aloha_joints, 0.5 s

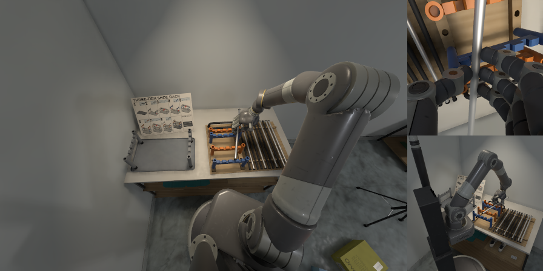R joints -1 36 14 104 -2 48 -110, 574 191 193, -6 25 -97, -22 94 26, 7, tips 0 -16 175, 30 15 178, 0 15 178, -30 14 178. Torso joints 775. Base. Head 24 57. Camera 4 185 911, 50 23 -83, 41 -91 0
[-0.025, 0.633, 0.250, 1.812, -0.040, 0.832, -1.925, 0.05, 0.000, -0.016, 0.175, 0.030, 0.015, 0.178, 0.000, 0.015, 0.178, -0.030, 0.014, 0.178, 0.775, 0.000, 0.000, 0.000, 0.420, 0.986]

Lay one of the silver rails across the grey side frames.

[-0.385, 0.555, 0.136, 1.906, 0.008, 0.676, -1.338, 0.00, 0.000, -0.002, 0.169, 0.030, 0.008, 0.175, 0.000, 0.007, 0.175, -0.030, 0.006, 0.175, 0.775, 0.000, 0.000, 0.000, 0.419, 0.986]
